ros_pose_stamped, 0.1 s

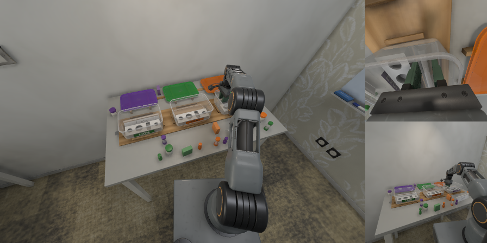R 660 -121 43, 0 0 -100, 96 27 0, 26. Base. Head -2 52. Camera 15 164 642, 61 -2 -79, -3 -100 0
pose: {position: {x: 0.6600, y: -0.1211, z: 0.0434}, orientation: {x: -0.605, y: -0.796, z: -0.001, w: 0.001}}
gripper: {position: 0.0265}
base: {forward: 0.0000, left: 0.0000, turn_left: 0.000}
head: {pan: -0.035, tilt: 0.910}

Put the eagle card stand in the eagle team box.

pose: {position: {x: 0.6591, y: -0.1210, z: 0.0474}, orientation: {x: -0.605, y: -0.796, z: -0.001, w: 0.001}}
head: {pan: -0.037, tilt: 0.910}
